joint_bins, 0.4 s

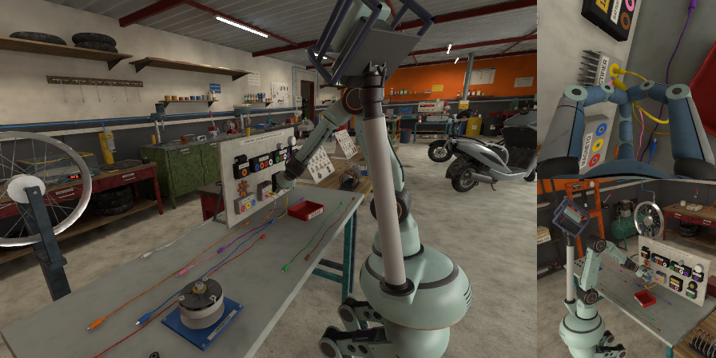R joints -7 2 129 -104 30 -61, 498 -58 937, 68 -39 -62, -62 14 -77, 1, tips 0 -7 129, 9 3 132, -9 3 132. Torso joints 142. Base. Camera -240 876 1333, 63 -72 -28, -76 -65 -5

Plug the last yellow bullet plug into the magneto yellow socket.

105 129 147 71 121 156 0 128 128 128 128 128 128 128 128 128 128 128 128 128
